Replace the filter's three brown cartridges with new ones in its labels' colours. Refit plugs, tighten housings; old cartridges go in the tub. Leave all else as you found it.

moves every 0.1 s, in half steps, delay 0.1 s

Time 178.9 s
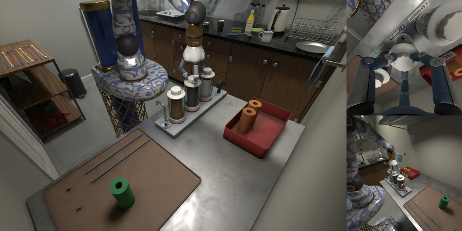C542 R515597421500600500588500452034t500475645i521512645m479514645e451490448

R497498500500602500500
R497496500500600500500
R497496500501600502500
R497498500501602502500
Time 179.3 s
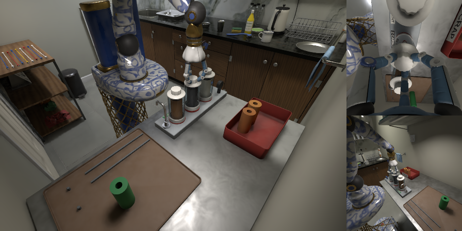C542 R515597421500600500529500404034t500474645i521512645m479513645e452490450

R497498500500602500500
R498496501500602500500m531476475
R498496501500602500500
R498496501500604500500
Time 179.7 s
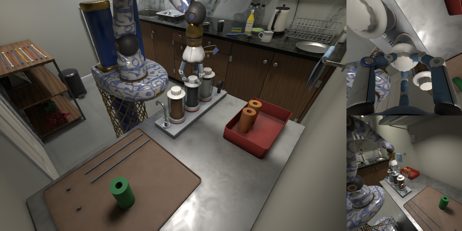C542 R514597420500600500453500411034t500474645i521512645m479513645e453490451

R498496501500602500500
R498496501500600500500
R500496500500600500500
R500496500500578500500
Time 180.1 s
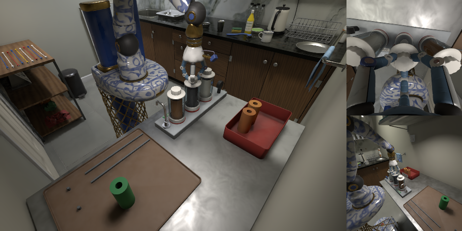C542 R514598420500600500408500461034t500474645i521512645m479513645e453490452

R500496500500554500500
R500496500500542500500i469482478m531475475
R500496500500540500500
R500496500500538500500
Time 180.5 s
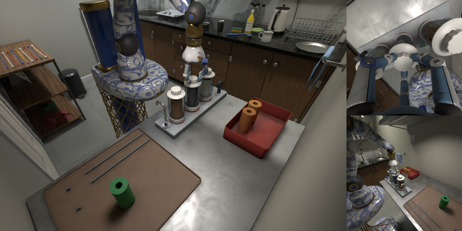C542 R514598421499600500401499514034t500474645i520512645m479513645e454490453

R500496500500526500500e502500510
hold
hold
hold
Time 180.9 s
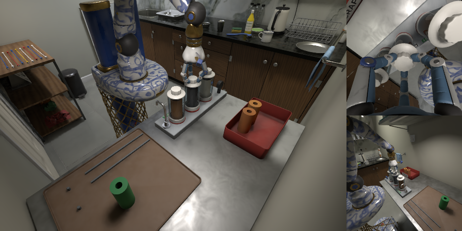C542 R514598421499600500407499536034t500474645i520512645m478512645e454490454

Rt500519492i479487488m523484486
R502494499t500505499i495497498m506495498
R502494499500494500500t500499500i501500500m499500500
R501494502499486498500t500499500i501500500m499500500
R501496502499472498500t500498499i501500499m499500499
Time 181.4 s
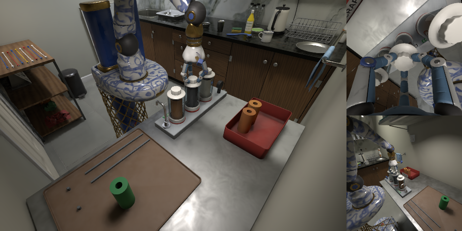C542 R514597421499600500406499533038t500473646i522514645m476514646e454490454

R500500500500452500500t500498499i501500499m499500499
R499502498500428500500t500493500i506502500m494504500
R500500500500408500500t500494501i508503501m493505501
R498500501500400500500
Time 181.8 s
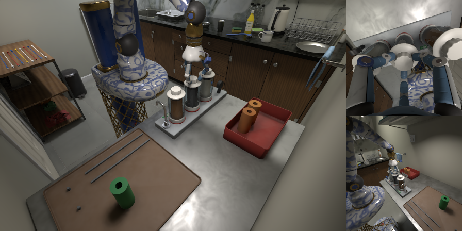C542 R514597420500600500400500498042t500470645i524515645m474514646e454490454

R500500500500398500500t500498501i504502501m497502500
R500500500500396500500
R500500500500398500500
R499500498500396500500
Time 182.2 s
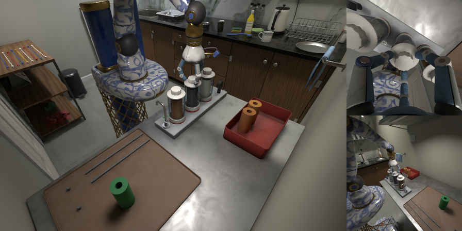C542 R514597421500600500437500422055t500465647i530517646m469518646e454490453

R499498498500398500500
R500498500499398498500
R500500500499398498500
R500500500500396500500
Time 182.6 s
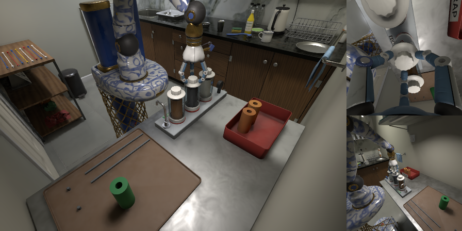C542 R514597421500600500511500401055t500465647i530518646m469518646e453490453

R500500500498398501500
R500500500498398501500
R500500500500398500500
R499500498500398500500
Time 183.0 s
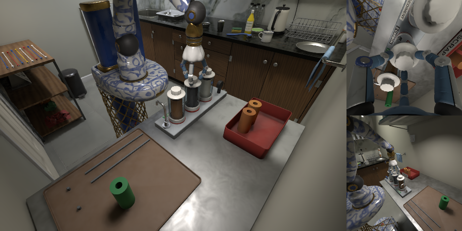C542 R514597421500600500572500430055t500465647i530518646m469518646e453490452

R500498500500398500500
R500498500500398500500
R500500500500396500500e495500489
R500500500500398500500
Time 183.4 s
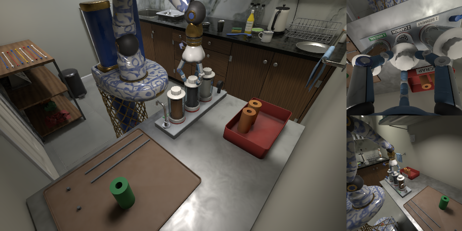C542 R514597421500600500599500511055t500465647i530518646m469518646e452490451

R500500500500398500500
R500500500500396500500
R498500501500396500500
R498500501499398498500
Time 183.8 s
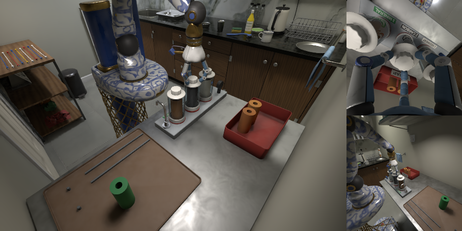C542 R514597421500600500562500579055t500465647i530518646m469518646e452490449

R500500500499398498500
R500500500500396500500
R499500498498396501500
R499498498498398501500
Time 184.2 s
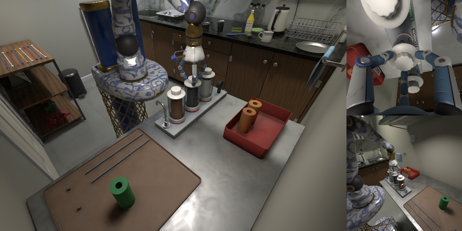C542 R514597421500600500488500599055t500465647i530518646m469518646e451491448

R500498500500398500500e491502484
R500500500500398500500
R500500500500402500500
R498502501500416500500e487506470
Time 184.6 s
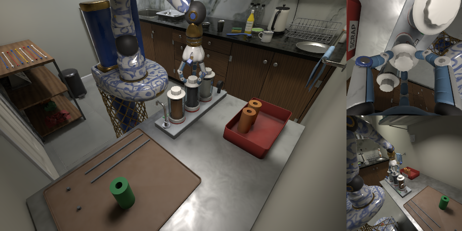C542 R514597420499600500422500562055t500465647i530518646m469518646e449491445

R498502501500434500500e470520428
R497502500503442500500e456538394
R499498498502454499500e461542405
R502496499499478498500
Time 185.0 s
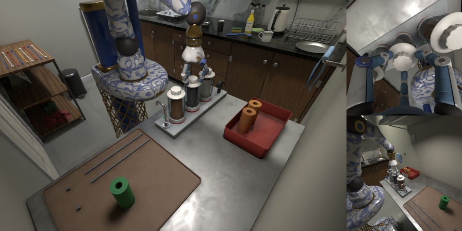C542 R514597421499600500402499520055t500465647i530518646m469518646e444496431

hold
hold
hold
R500500500500504500500t500505500i496498500m504498500e498506487
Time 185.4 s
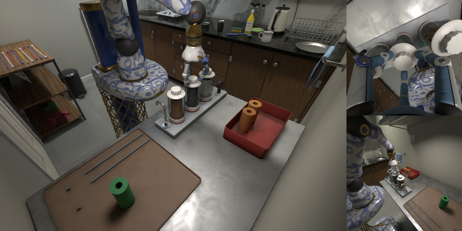C542 R514597421500600500401500511055t500465647i530518646m469518646e441498425

R500500500500506500500t500511500i491495500m508495500e496508483
R499502498500506500500t500512500i490494500m510494500e496508488
R500502500500510500500t500505500i492495500m509495500e498508490
R498502501500526500500t500499499m504498500e498508487
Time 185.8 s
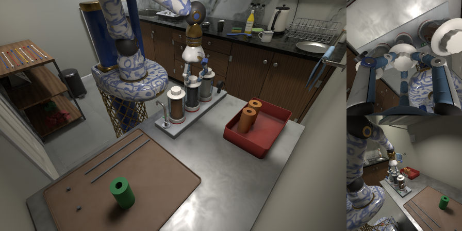C542 R514597420500600500401500515039t500472647i523513646m476514646e440499423

R498502501500546500500t500508497i494497497m506495497
R500504500500572500500t500521491i479489489m520487489
R501504502500592500500t500532484i467483478m532479478
R500502500500600500500t500534482i465481474m535477474
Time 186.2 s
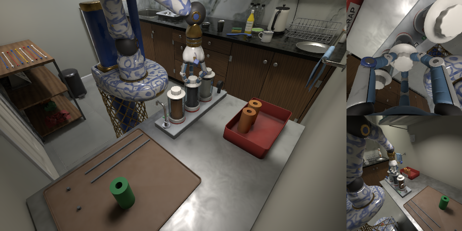C542 R514597421500600500417500555035t500474646i521511646m478515646e441498425

R500502500500602500500t500532483i465481474m534476474
R500502500500604500500
R500502500500602500500m534475474
R502502499500602500500
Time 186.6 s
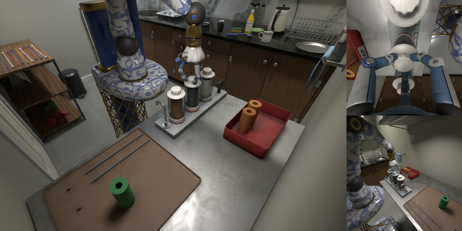C542 R514598421500600500480500598034t500475646i520512646m478515646e445494435

R502502499500602500500
R500502497500602500500
R500502497500602500500
R500500497502602499500i465481474m533474474
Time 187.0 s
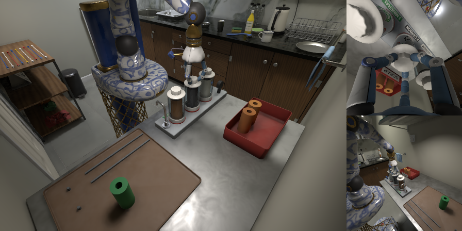C542 R514598421500600500555500584034t500475646i520512646m478515646e448492442

R500500497502602499500
R500500497500600500500
R499500496500602500500
R499500496500602500500
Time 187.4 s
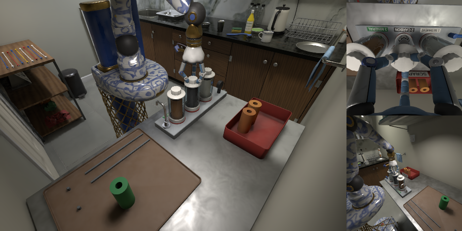C542 R514598421500600500598500521034t500475646i520512646m478515646e450491446

R499500496500604500500i464481474m533473474
R499500496500602500500
R498500497500602500500
R497500495500604500500
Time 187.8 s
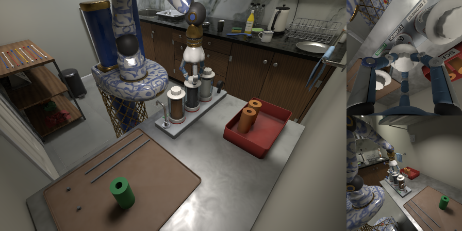C542 R515598421500600500584500446034t500475646i520512646m478515646e451491448

R497500495500602500500
R496500498500602500500
R496500498500602500500
R496500498500602500500i464482474m533472474
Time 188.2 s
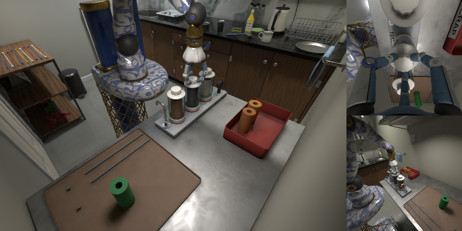C542 R515598421500600500521500402034t500475646i520512646m478515646e452490449

R496500498500602500500
R494500499500602500500
R496500501501602502500
R496500501501600502500
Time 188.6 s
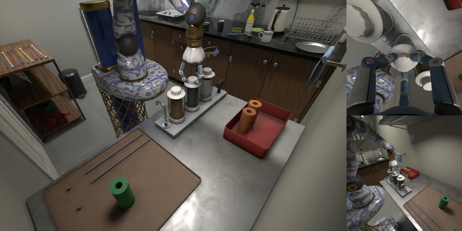C542 R515598420500600500445500416034t500475646i520512646m478514646e453490451

R496500501500600500500
R497500502500602500500
R497500502500594500500
R500500503500558500500
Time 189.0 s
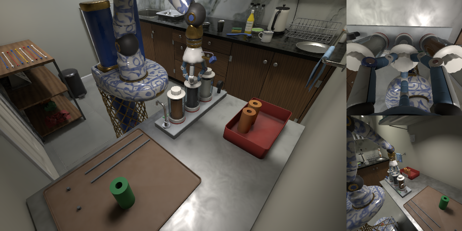C542 R514598420500600500402500478034t500475646i520512646m477514646e454490452

R500500503500520500500
Ri464483474m532472473
hold
R500500503500504500500
R500500503501518502500
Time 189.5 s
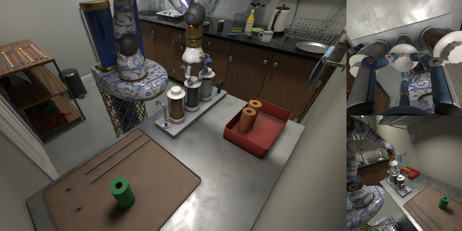C542 R514598420500600500400500495034t500475646i520511646m478515646e454490452

R500500503501530502500
R501500502500522500500i463485474m531470473
R500500500
hold
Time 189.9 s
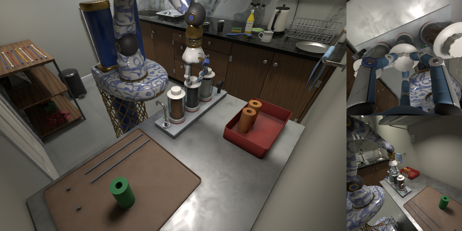C542 R514598421500600500400500509034t500475646i522510646m480516645e454490452

Ri461487474m529468473
Rt500524489i471487483m527475480
R500500500500502500500t500508497i488496496m509491496
R500500500500500500500t500499500i500500501m499500500
R500500500500498500500t500499500i500501500m499500500
R500500500500498500500t500499500i501501500m498500500
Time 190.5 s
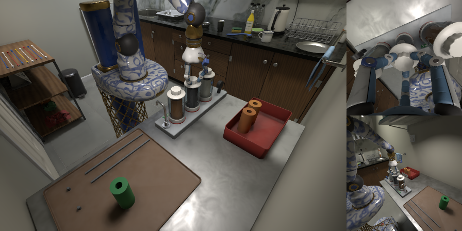C542 R514598421500600500400500508035t500474646i523510646m480516646e454490452

R500500500501496502500t500499500i501501500m498500500
R500496500t500495500i505504500m495502500
R500478500500510500500t500492500i508507500m492502500
R499458498499522498500i506506500m493501501
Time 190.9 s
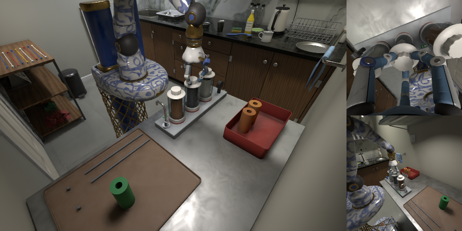C542 R514598421499600500400499505041t500471647i525511646m477517646e454490452

R493444493500524500500t500496500
R487440485500524500500t500499500
R476452473502522499500i500501500m499499500
R463468460501522502500
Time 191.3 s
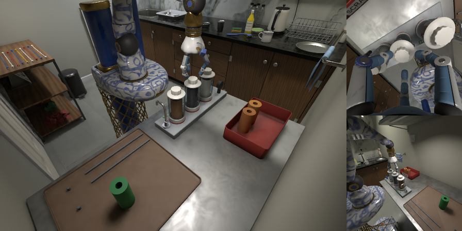C542 R513587419500600499403500523055t500464647i531517646m470519647e449489457

R451484447501524502500
R445498438500526500500
R447514442500526500500
R456526450498524501500
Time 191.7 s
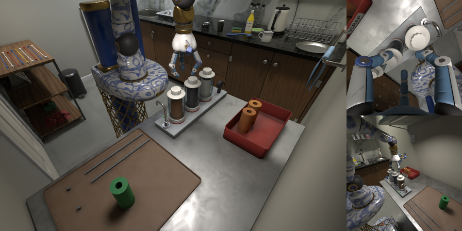C542 R503583408500600500408500540055t500464647i531518646m470518647e446488457

R470532467498518501500
R484530484500514500500
R495518493
R499508498498502501500
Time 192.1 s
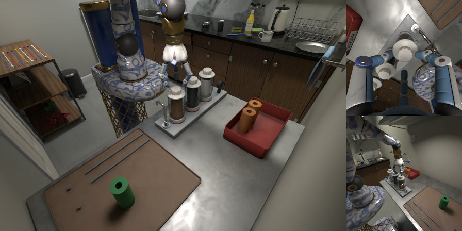C542 R496589400500600500415500553055t500464647i531518646m470518647e447489454

hold
hold
hold
R500506503500508500500
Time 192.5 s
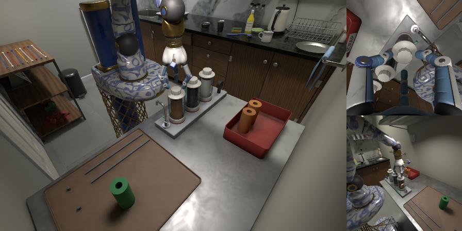C542 R496590400500600500416500554055t500464647i531518646m470518647e447489454

R500514503500514500500
R498522501500512500500
R500528500500508500500
R500528500
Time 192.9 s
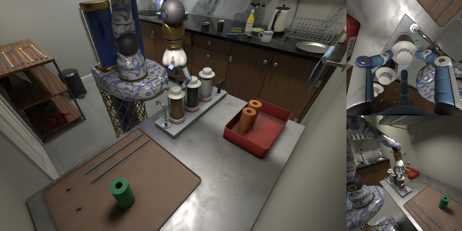C542 R495593400500600500420500560055t500464647i531518646m470518647e448489453

R500524500500502500500
R500512500
R500504500
hold
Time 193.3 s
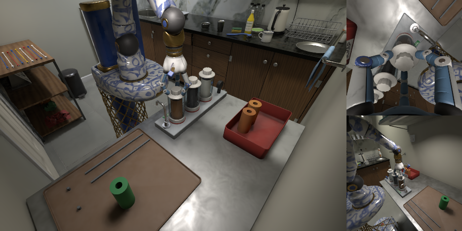C542 R495598400500600500422500562055t500464647i531518646m470518647e449490451

hold
Rt500503500i498499500m503498500
Rt500509500i493496500m507496500
Rt500512500i490494500m511494500
Rt500511500i490494500m509495500
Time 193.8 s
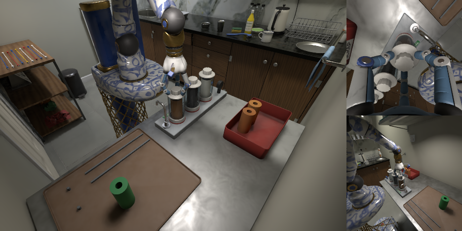C542 R495598400500600500421500562046t500469647i528516647m473515647e449490451

Rt500507497i491495497m509494496
Rt500514493i481489490m522487488
R499500498500498500500t500520489i475486484m528484482
R499500498500486500500
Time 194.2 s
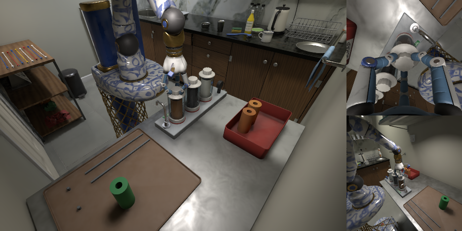C542 R495598401500600500421500562035t500475646i522512646m477513646e449490451

R499500498500474500500t500522489i473485483m530483481
R499498498500462500500t500524487i471483480m534482478
R499498498500456500500t500527485i468481477m537481474
R499500498500470500500
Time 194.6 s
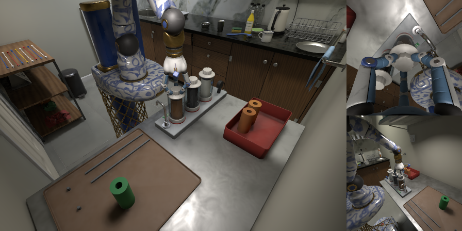C542 R495598401500600500412500547034t500476645i521513645m476512646e449490450

hold
hold
R500498500500478500500e492500496
R500498500500452500500
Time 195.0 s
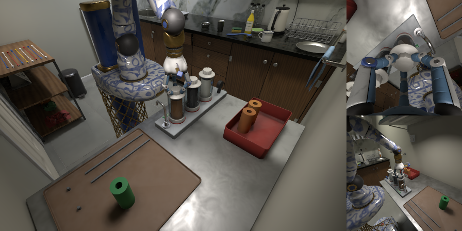C542 R496598401500600500405500532034t500476645i521513645m477512646e450490450

R500496500499426498500t500524487i471482480m535483477
R501496502497406500500t500525487i470481479m536482476
R501496502498398501500t500526485i468480477m537481474
R501496502500396500500
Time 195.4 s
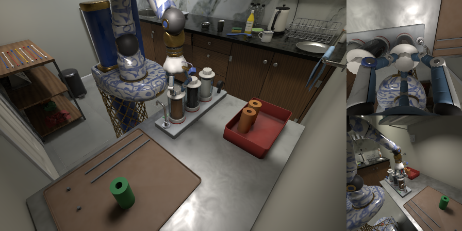C542 R496598401500600500404500473034t500476645i522512645m477513646e448490450

R500496500500396500500
R498496501499394498500
R498496501499396498500
R500496503500396500500
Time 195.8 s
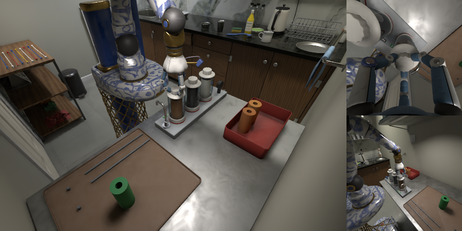C542 R496598401500600500452500412034t500476645i522512645m477513646e448490449

R498496501500396500500
R498496501500396500500
R498496501500396500500
R498496501500396500500
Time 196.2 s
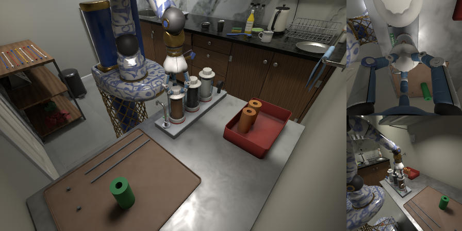C542 R496598401500600500529500404034t500476645i522512645m477513646e447490449

R498496501499396498500
R498496501500394500500
R498496501500394500500
R499496498500396500500
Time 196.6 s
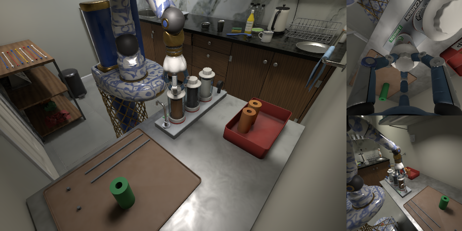C542 R495598401500600500589500454034t500476645i521512645m477513646e447490449

R500496500500396500500e491500494
R500496500500396500500
R499496498500396500500
R499496498500396500500
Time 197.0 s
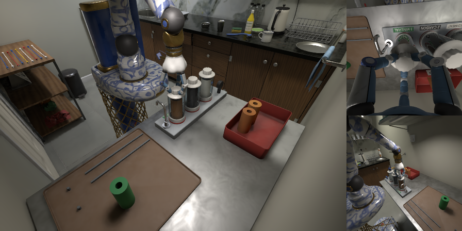C542 R495598401500600500595500532034t500476645i522512645m477513646e445490448

R499496498500396500500
R500496500498396501500
R500496500497396500500
R500496500500396500500
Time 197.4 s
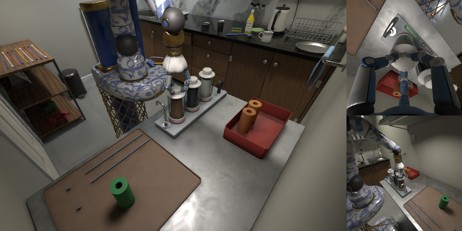C542 R495598401500600500544500590034t500476645i522512645m477513646e445490447

R500496500500396500500
R500498500500396500500e490500492
R500498500500396500500
R500498500500400500500
